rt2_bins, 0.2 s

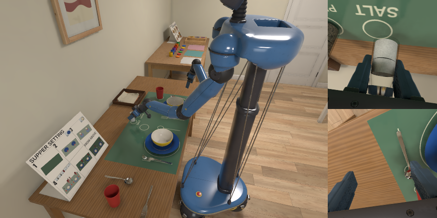R 302 -531 901, 22 -11 -97, 22 97 -6, 92. L 681 -28 823, 69 -11 -72, 16 99 0, 38. Base. Camera 126 1085 1719, 21 -80 -56, -97 -25 -1

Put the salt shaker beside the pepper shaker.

0 128 128 128 128 128 128 5 129 117 120 128 129 126 163 128 128 128
